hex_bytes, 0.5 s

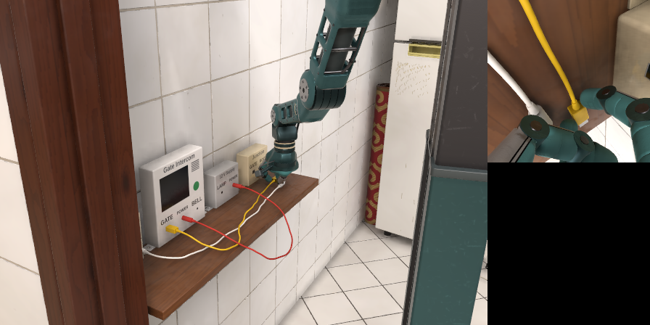R 95 599 1385, -12 82 57, -16 -58 80, 32, tips 0 30 107, 19 11 153, -19 11 152. Base. Camera 611, 0 36 93, 100 1 0

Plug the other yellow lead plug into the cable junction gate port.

7FD8468219B46FE9A2C90800800800800800800800800800800800800
